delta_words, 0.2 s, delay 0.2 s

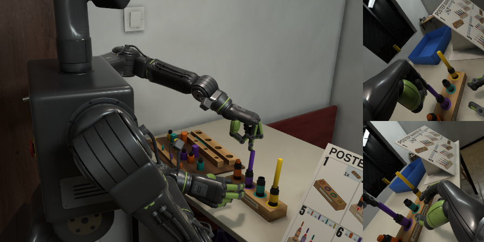R 160 559 960, 76 28 59, 61 1 -79, 32, tips 15 23 124, 23 70 126, 6 71 126, -10 40 66, -21 39 60. L 215 477 1041, 24 96 -13, -93 27 23, 0, tips 21 -43 80, 18 -45 123, 6 -44 74, -10 -40 66, -23 -38 60. Base. Camera 1405, 1 36 93, 100 -2 0

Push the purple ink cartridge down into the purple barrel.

R right 0 tipaway 0 open 1t500500500m500500500r500500500l500500500 L left 2 down 42 away 2 tipleft 1t500499500i499495502m500500501r500500500l500500500 B500500500
